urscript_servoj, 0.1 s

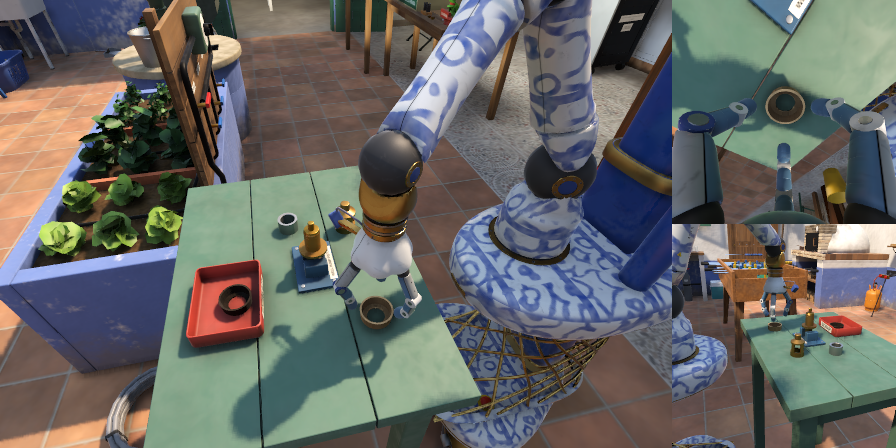R joints 23 18 46 115 -16 52 -153, 436 109 882, 1 1 -100, -100 -6 -1, 70, tips 0 -43 146, 37 22 146, -37 21 146. Torso joints 429. Base. Camera 572 439 1359, -16 -73 -67, -97 23 -2
servoj([0.4100, 0.3192, 0.8017, 2.0118, -0.2848, 0.9153, -2.6658])
rq_move(130)
set_thumb([0.000, -0.043, 0.146])
set_index([0.037, 0.022, 0.146])
set_middle([-0.037, 0.021, 0.146])
set_torso([0.429])
set_base([0.000, 0.000, 0.0000])

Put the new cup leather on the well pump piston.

servoj([0.4048, 0.3260, 0.7969, 2.0186, -0.2930, 0.9039, -2.6587])
rq_move(129)
set_base([0.000, 0.000, -0.0001])
